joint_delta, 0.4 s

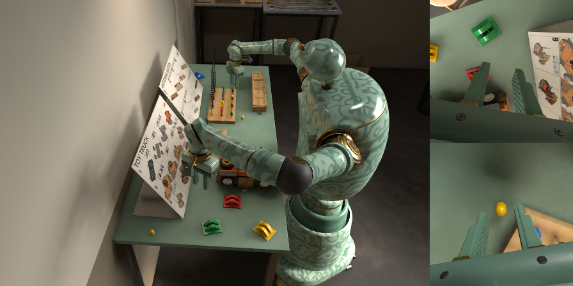R joints 76 85 -72 77 -119 97 108, 432 -618 37, 1 0 -100, -57 82 0, 34. L joints 141 48 -123 95 146 -103 131, 531 299 216, 0 0 -100, 87 -50 0, 31. Torso joints 230. Base. Camera 442 1003 1017, 5 -75 -66, -100 -6 0

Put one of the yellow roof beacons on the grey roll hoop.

R475488491489512461518500 B500500500
